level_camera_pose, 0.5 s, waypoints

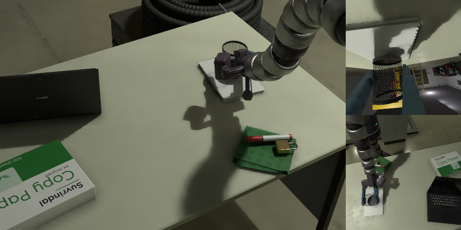R 177 1057 1439, -38 51 77, -90 -1 -43, 85. Camera 1127, 1 67 74, 100 -2 0
R544764610462551577410499457085

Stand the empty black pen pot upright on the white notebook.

R544766610462550578410499457076
